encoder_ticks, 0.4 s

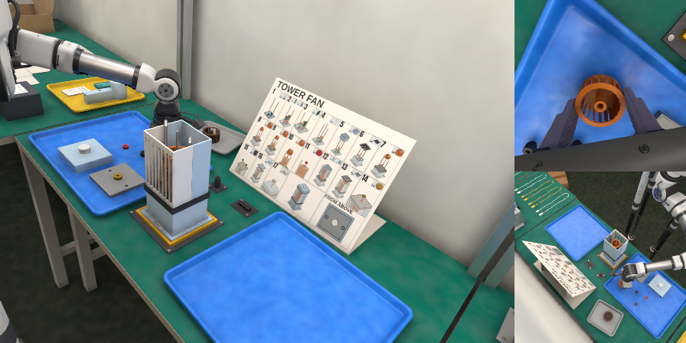R joints -64 81 107 112 106 77 4, 673 56 33, 1 0 -100, -82 -58 -1, 56. Torso joints 682. Base. Camera 36 -550 607, 74 38 -56, 52 -84 13
1315,2964,3271,3321,3253,2928,2093,56,682,0,0,2048

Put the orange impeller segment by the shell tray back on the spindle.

1305,3022,3200,3364,3177,2975,2084,53,682,0,0,2048
